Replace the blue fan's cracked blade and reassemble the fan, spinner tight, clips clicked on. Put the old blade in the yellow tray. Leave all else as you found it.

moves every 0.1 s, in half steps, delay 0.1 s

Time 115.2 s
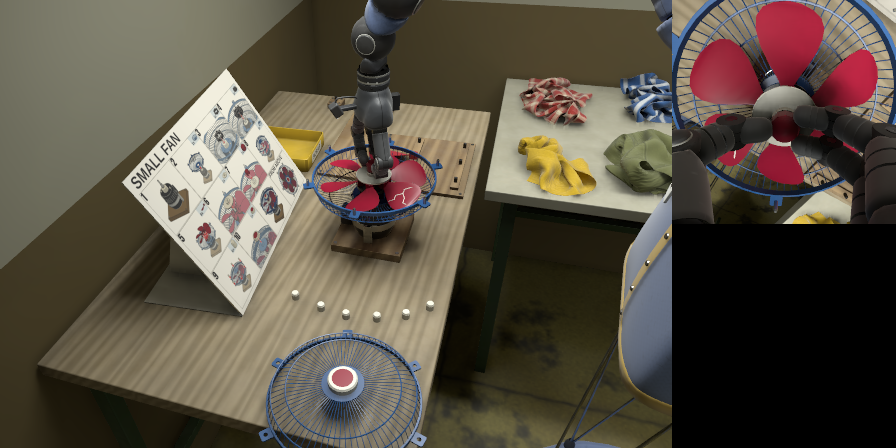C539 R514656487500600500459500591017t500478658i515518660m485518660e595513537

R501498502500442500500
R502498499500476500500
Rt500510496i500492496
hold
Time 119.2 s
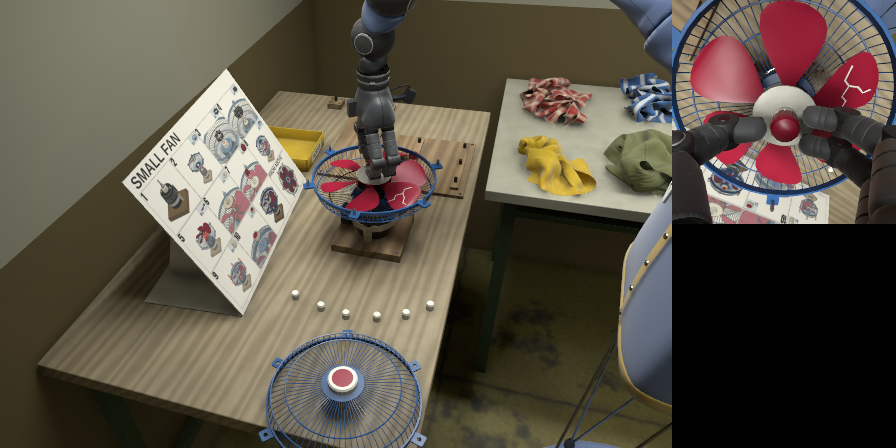C539 R514656488500600500509500400031t500472659i515526660m485526660e591541558

R501498497500598500500e498516508
R502498496500596500500
R502496496500596500500
R502498496500596500500e498520511
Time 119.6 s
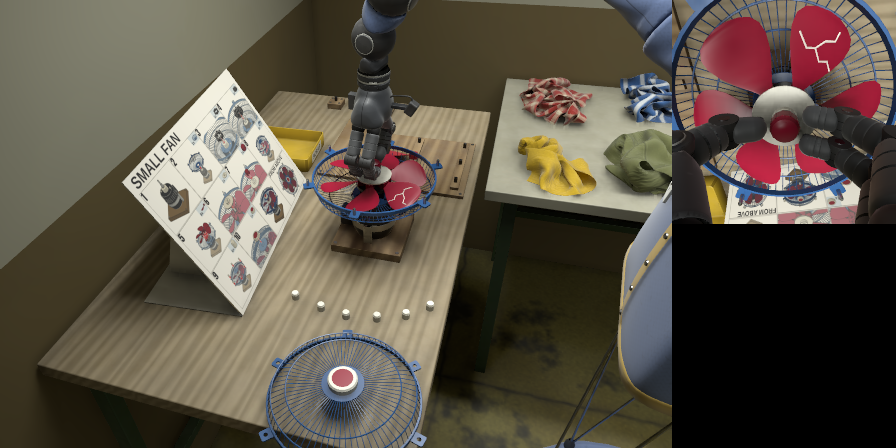C539 R514656488500600500441500419031t500472659i515526660m485526660e590545560

R501498497500596500500
R502496496500594500500e502490496
R502498496500592500500e508462483
R502496496500570500500
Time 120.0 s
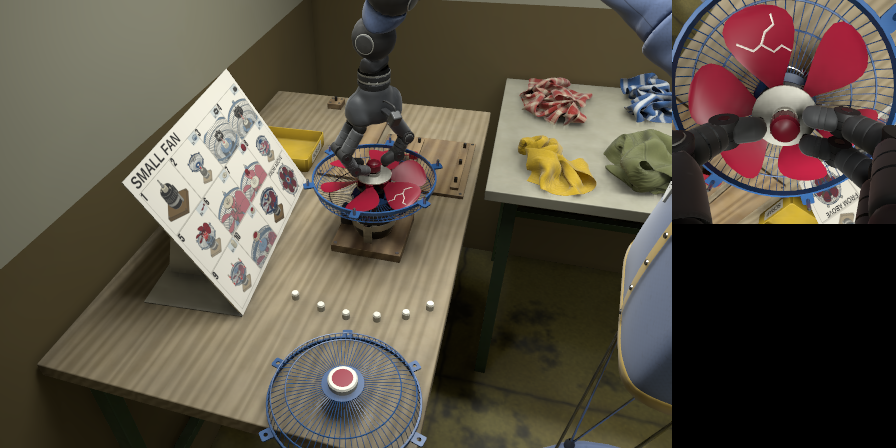C539 R514656488500600500403500476031t500472659i515526660m485526660e591542558

R501496497500532500500
Re501502502
R500498500500500500500
R502498496
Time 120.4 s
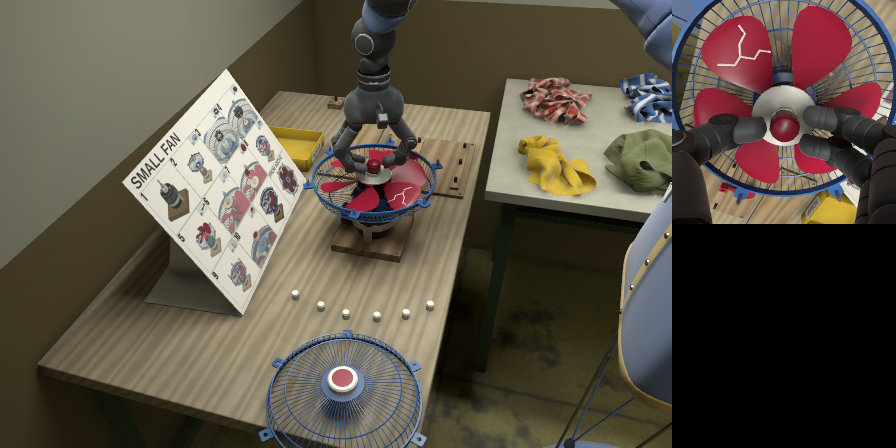C539 R514656488500600500400500491031t500472659i515526660m485526660e591541558

hold
Rt500507500i500495500m500495500
hold
Ri500495500
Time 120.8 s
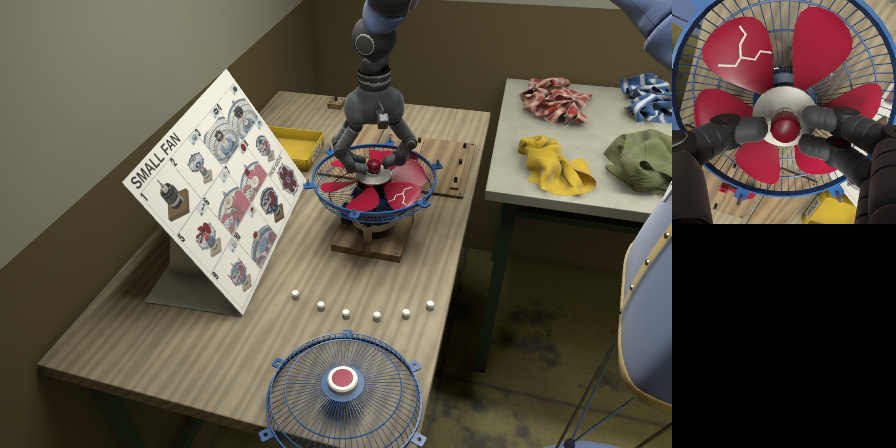C539 R514656488500600500400500491023t500477659i515523660m485523660e591541558

Rt500498500i500495500m500495500
Rt500499499i500499500m500499500
Rt500503497i500497498m500497498
Rt500509495i500495496m500495497
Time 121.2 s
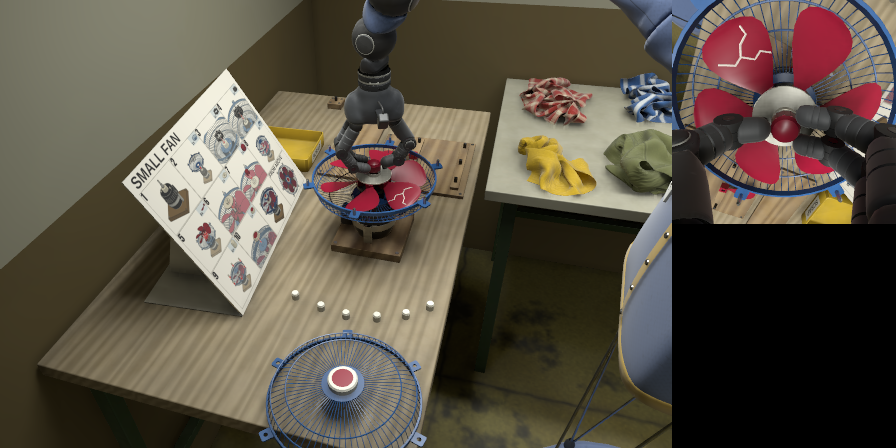C539 R514656488500600500400500491020t500477658i515519659m485519659e591541558

Rt500507496i500495497
R501496497t500508497i500494498m500495498
Rm500494498
R501496497500480500500t500508497i500493498
R501496497500446500500t500509497i500492497m500493498
R501496497500420500500t500509496e503488493
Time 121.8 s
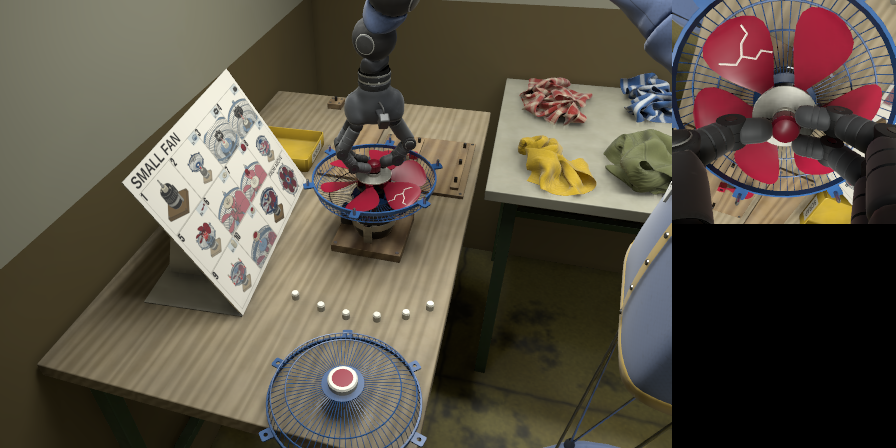C539 R514656488500600500402500480018t500479658i515519660m485518659e591540558

R499498498500408500500t500510495i500491496m500492496
R501498497500404500500t500511494i500490495m500491495e502488492
R501498497502404499500
R501498497502402499500e501482487
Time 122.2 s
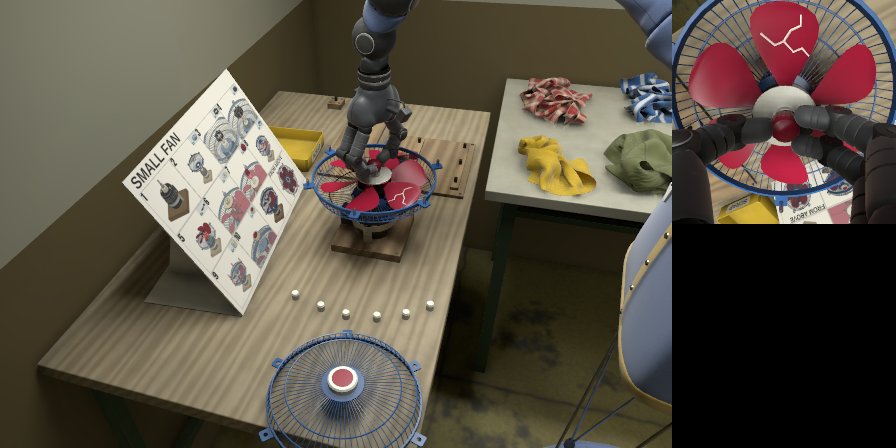C539 R514656488500600499436499423017t500479658i515519660m485518659e592537556

R501498497500402500500t500511495m500491496
R501498497500402500500e503484491
R501498497501404502500
R501498497503404501500
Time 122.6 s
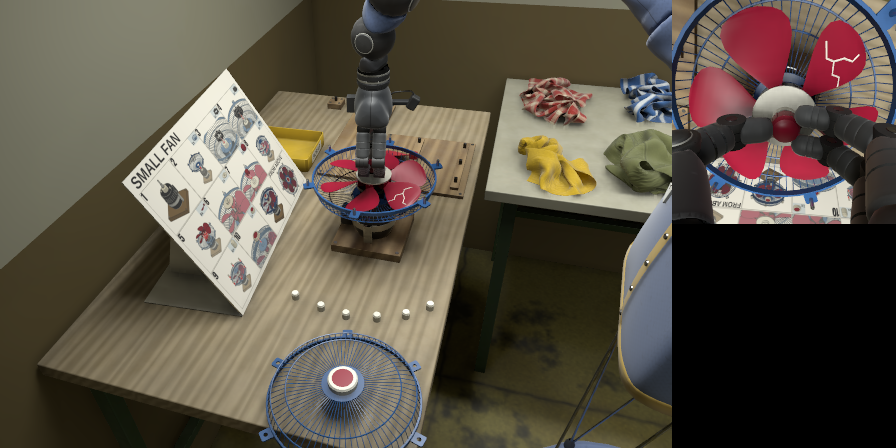C539 R514656488500600499503499400017t500479658i515519660m485518660e593533554

R501498497503404501500e500484488
R501498497500404500500
R501498497500402500500e501482487
R501498497501402502500
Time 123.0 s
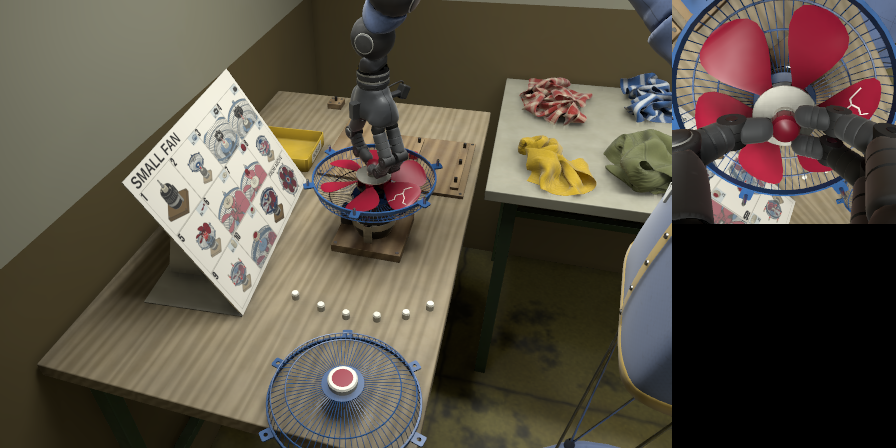C539 R514656488500600499568499427017t500479658i515519660m485518660e593529551

R501498497501404502500e502480484
R501498497501404502500
R501498497501404502500
R502498499501404502500e502484484
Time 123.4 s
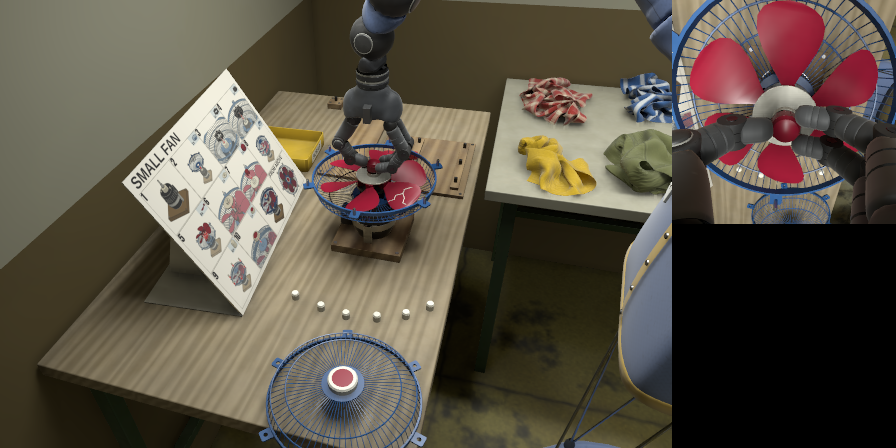C539 R514656487500600499599500490017t500479658i515519660m485518660e594525548

R502498499501402502500
R502498499501404502500
R502498499500404500500e502482484
R502498499500404500500
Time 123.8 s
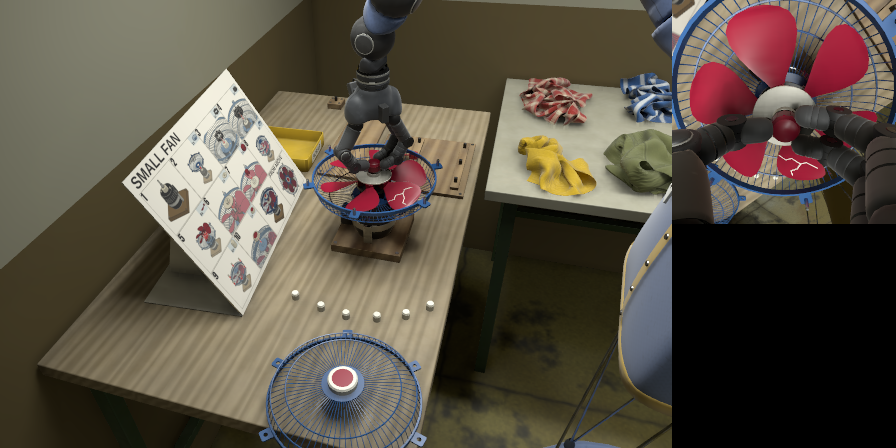C539 R514656487500600500582500557017t500479658i515519660m485518660e594520544

R502498499501402502500
R502496499501402502500e505482485
R502496499500402500500
R502498499500404500500e503480482
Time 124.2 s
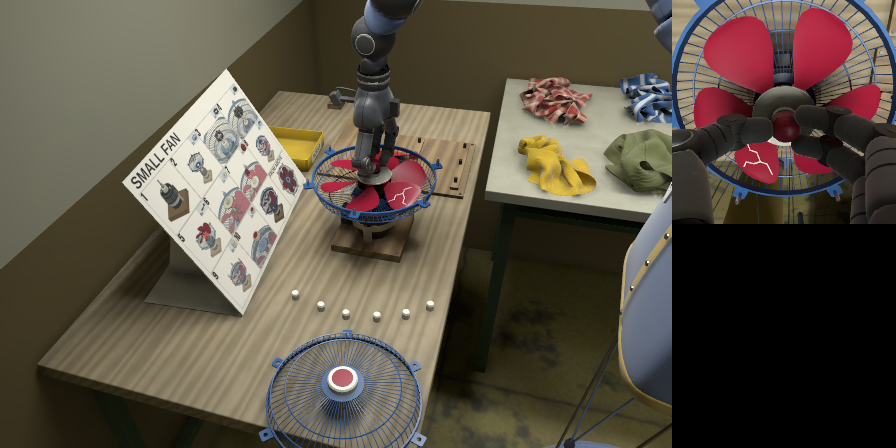C539 R514656487500600500523500597017t500479658i515519660m485518660e595515539

R502498499500402500500
R502496499500402500500e503492493
R500498500500406500500e499530532
R500496500500420500500e497542543
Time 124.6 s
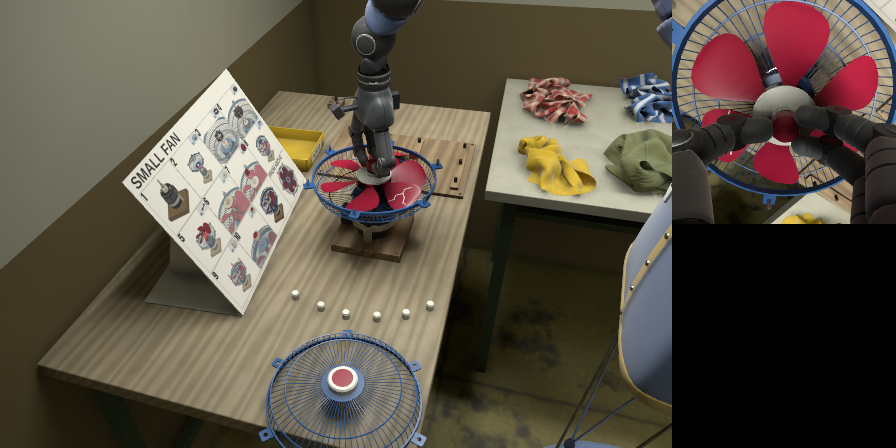C539 R514656487500600500453500588017t500479658i515519660m485518660e595515539

R500494500500454500500
R501490497
R501486497
R501484497t500509496i500491495m500491494
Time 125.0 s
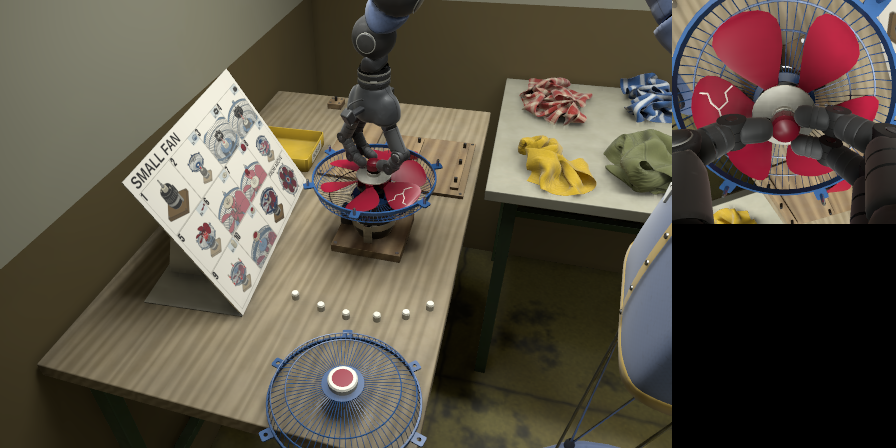C539 R514655487500600500430500571017t500479658i515519660m485518660e596517541

R501482497
R501484497
hold
hold
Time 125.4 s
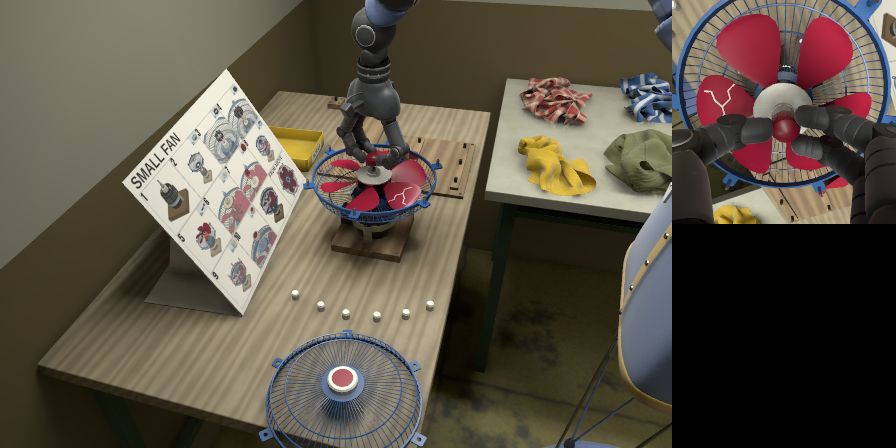C539 R514652488500600500430500572017t500479658i515519660m485518660e597516541

Rt500510496
hold
R497492492500504500500
R486480478500516500500
R469472458500532500500
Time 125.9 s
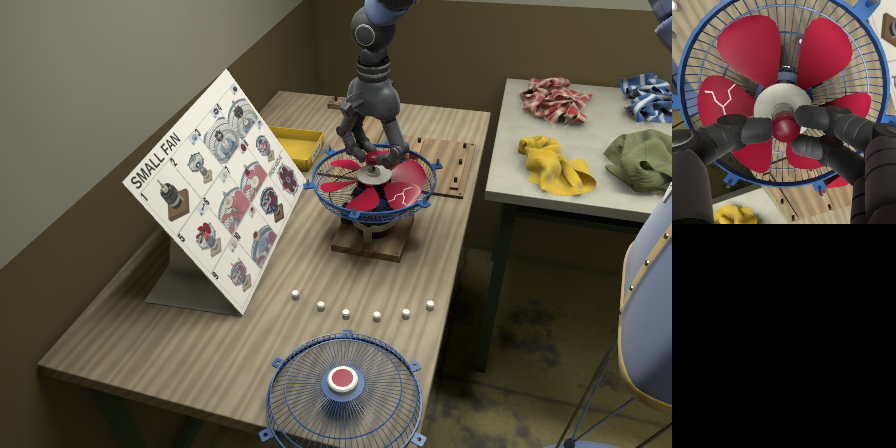C539 R513651487500600500432500573017t500479658i515519660m485518660e596515540

R447476432502552499500
R430486409502568499500
R421494399502578499500e407522433
R421500399502580499500e407528429
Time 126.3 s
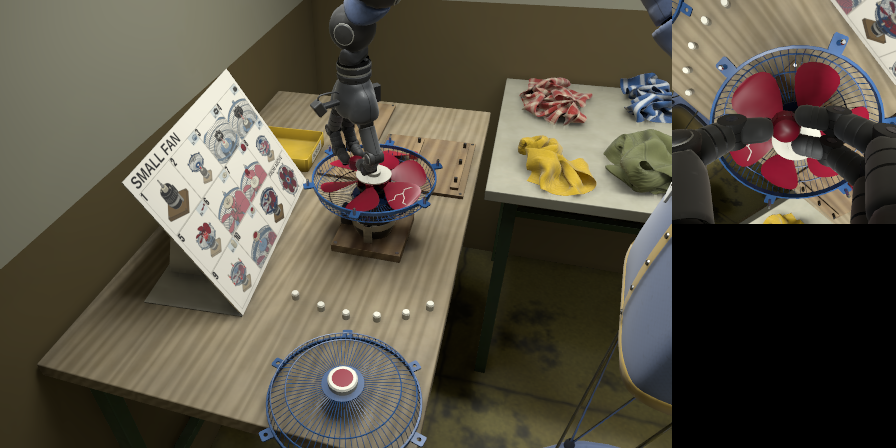C539 R501647472501600501468500595017t500479658i515519660m485518660e580518528

R421506399502580499500e405538430
R423518402503578501500e407550434
R426540407503574501500e407562436
R433562415501568502500e410574441
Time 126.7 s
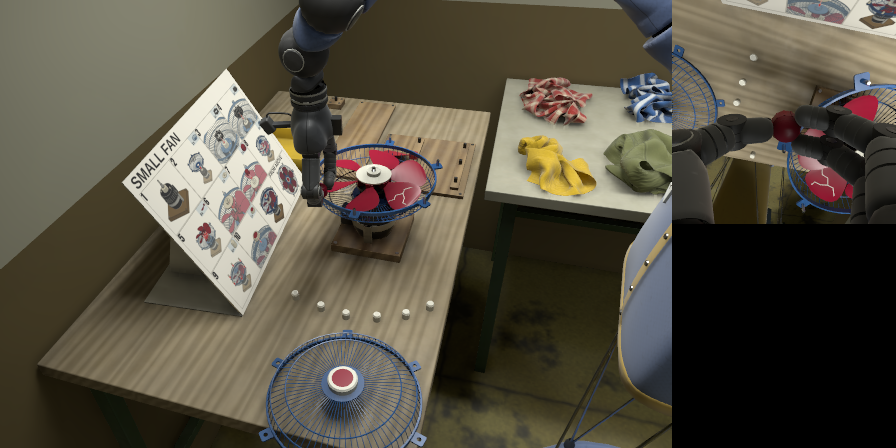C539 R484650451503600501526498597017t500479658i515519660m485518660e560527513

R442582425501558502500
R451594434502552503500
R454600439504548502500
R454602439502548503500
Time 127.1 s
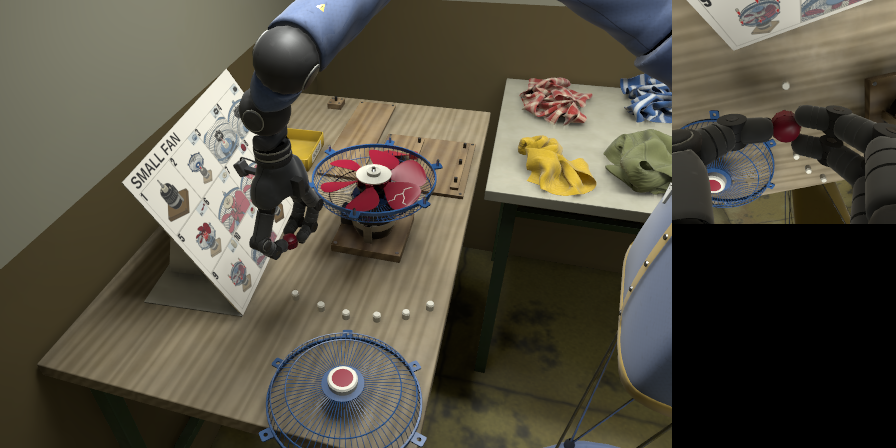C539 R471668436504600502564496577017t500479658i515519660m485518660e543545501

R453602438502548503500
R456598443502544503500
R467584457501534502500
R480568472501522502500e473556470
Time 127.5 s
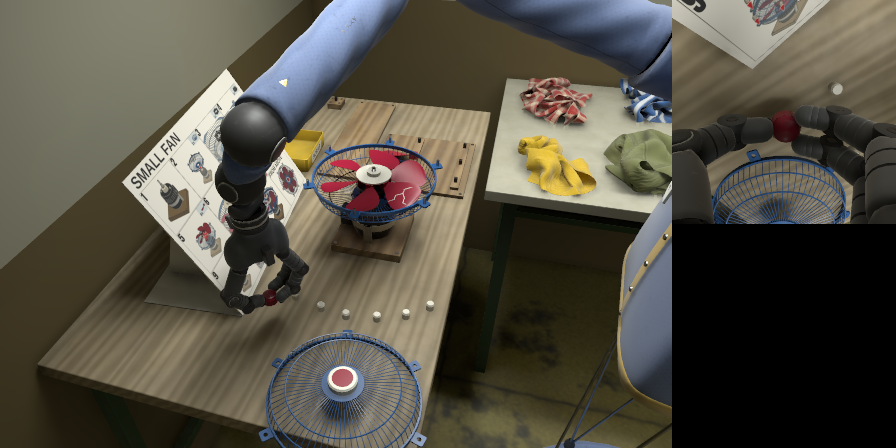C539 R461690424505600502586495551017t500479658i515519660m485518660e531564490

R492546488e485536484
R500526496t500509497i500490495m500490494
R503510501499500503500
hold
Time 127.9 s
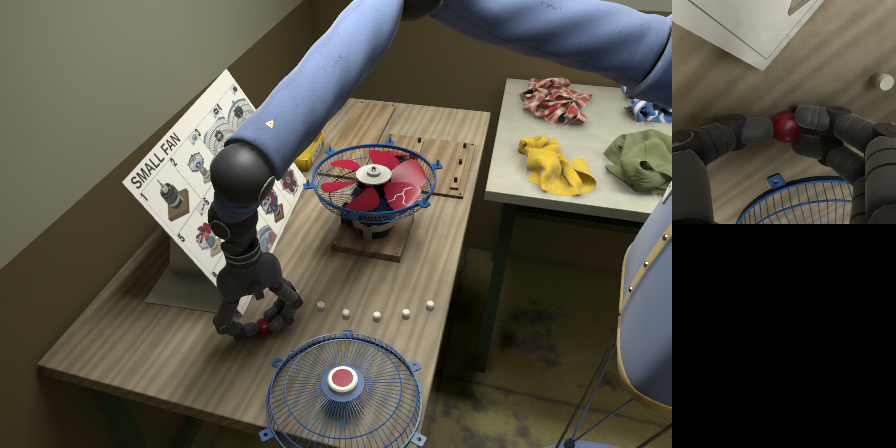C539 R459699421505600502589495545017t500479658i515519660m485518660e529569488

hold
hold
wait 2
R500498500
hold
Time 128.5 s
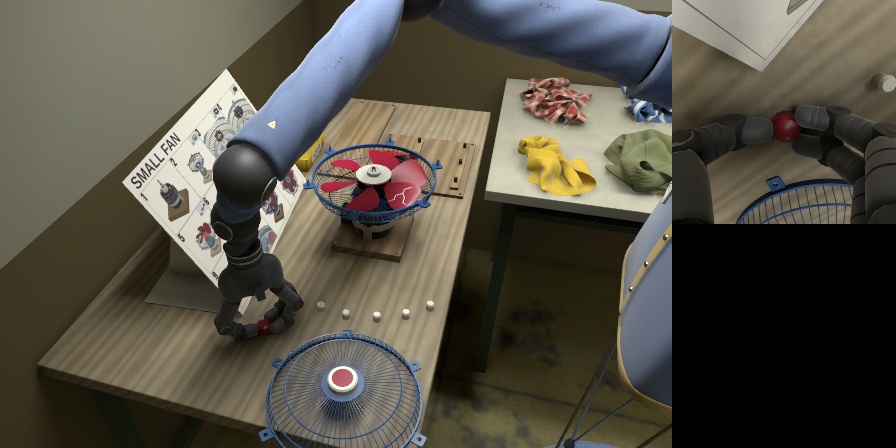C539 R459699422504600502589496545017t500479658i515519660m485518660e529569489

hold
R502498499t500508497i500491495m500491494
Rt500503499i500496498m500496498
Rt500499500i500501500m500501500
Rt500498500i500502500m500502500
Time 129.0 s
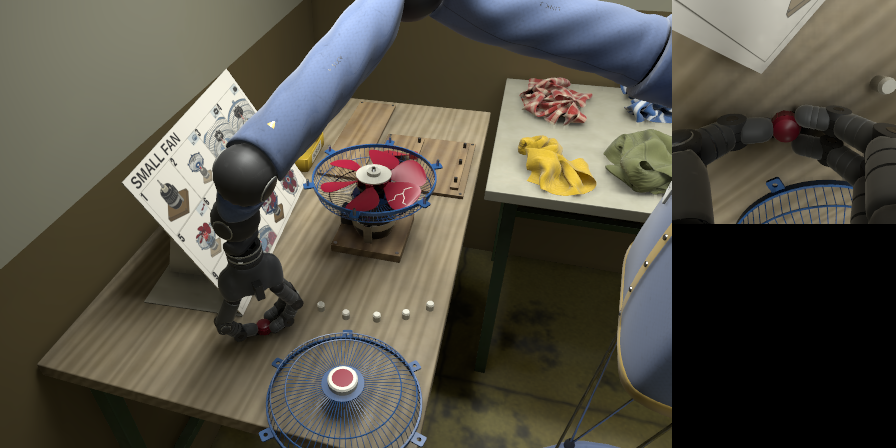C539 R459699422504600502589496545018t500478658i515519660m485519660e530569489

Rt500497500i500503500m500503500
Rt500496500i500504500m500504500
Rt500492500i500508500m500509500
Rt500494500m500507500
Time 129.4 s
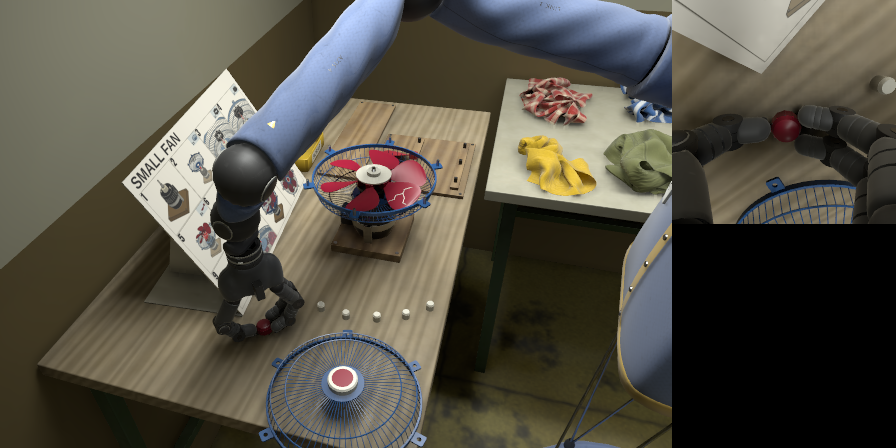C539 R459699422504600502589496545027t500474658i515524661m485524660e530569489

hold
hold
hold
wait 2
R502484499
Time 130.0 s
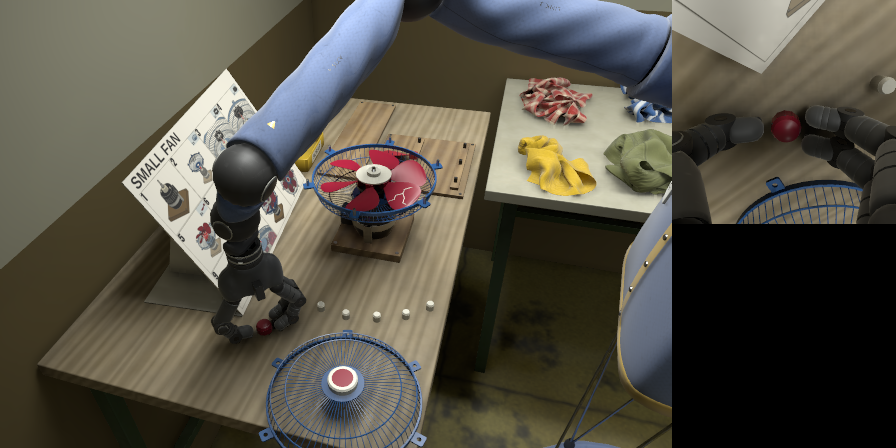C539 R459699422504600502589496545036t500470658i515529661m485528660e530569489

R502466499
R508444505
R517430515
R529416534
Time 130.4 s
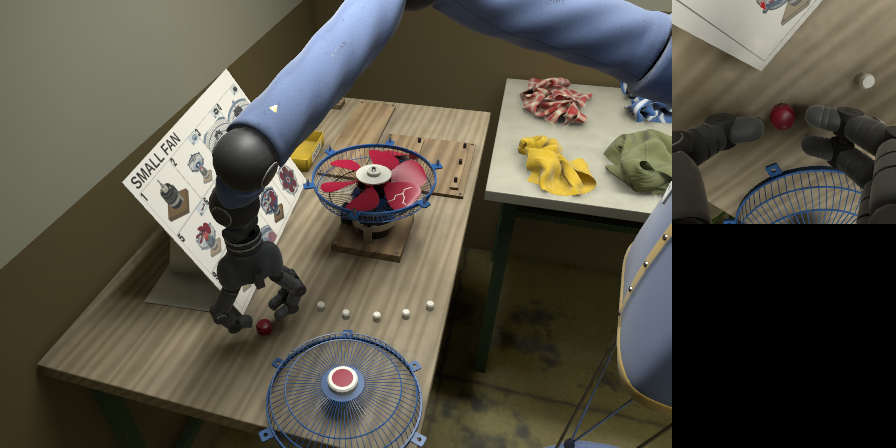C539 R461689424504600502589496545036t500470658i515529661m485528660e532562492

R540406548
R547400555
R550398559e554430558
R550398559e559430555
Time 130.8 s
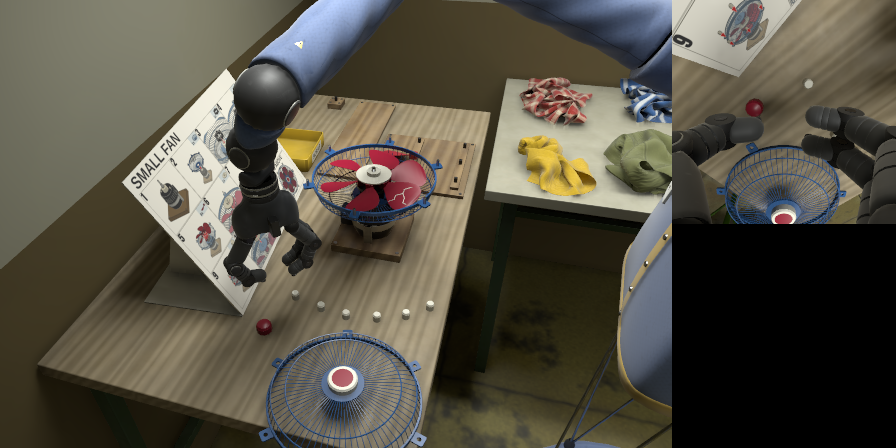C539 R470668435503600501589497545036t500470658i515529661m485528660e543548505

R550400559
R557416566500500500500
R567436578
R575462590
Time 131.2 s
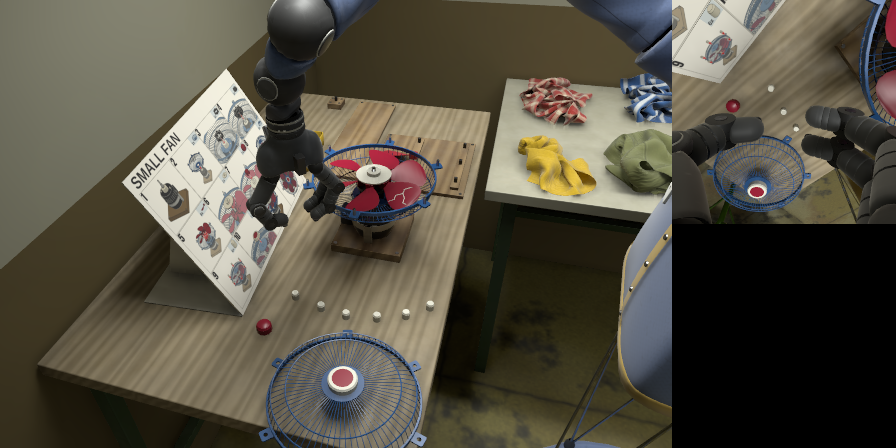C539 R482651450501600501589498545036t500470658i515529661m485528660e558536520

R578482592e572484587
R579494594e575492587
R581496596e580498587
R581498593e583504585
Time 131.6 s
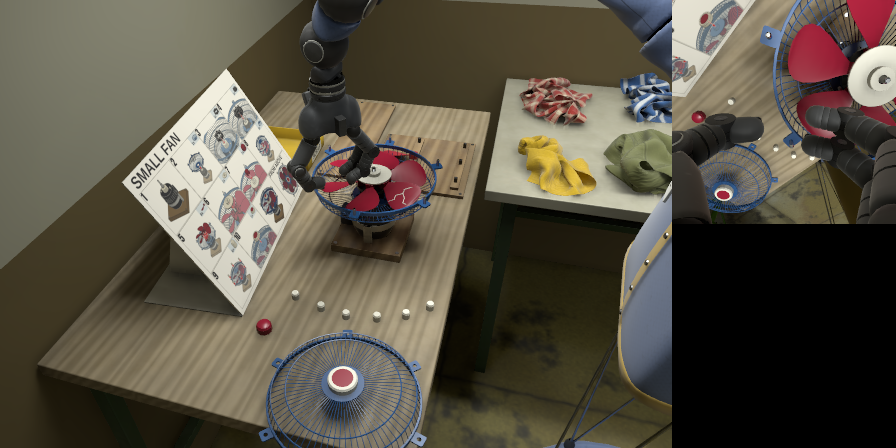C539 R499649470502600501589498546036t500470658i515529661m485528660e576533540

R576498589500500500500e584506579
R564500573
R548502552
R525504527
